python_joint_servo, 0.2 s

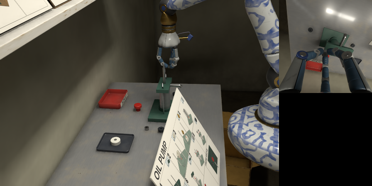R joints 7 20 -7 93 3 67 -101, 511 -92 210, 0 1 -100, 5 100 1, 13, tips 0 -15 146, 11 7 145, -13 7 145. Torso joints 506. Base. Camera 116 1060 721, 38 -80 -47, -92 -40 -8
arm.servo_j([0.114, 0.344, -0.116, 1.622, 0.051, 1.176, -1.763])
arm.gripper.move(0.013)
arm.move_thumb(0.000, -0.015, 0.146)
arm.move_index(0.011, 0.007, 0.145)
arm.move_middle(-0.013, 0.007, 0.145)
torso.move(0.506)
base.move(0.000, 0.000, 0.000)

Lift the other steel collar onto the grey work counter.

arm.servo_j([0.170, 0.351, -0.128, 1.738, 0.059, 1.056, -1.835])
arm.gripper.move(0.000)
arm.move_thumb(0.000, -0.008, 0.143)
arm.move_index(0.003, 0.002, 0.141)
arm.move_middle(-0.005, 0.002, 0.141)
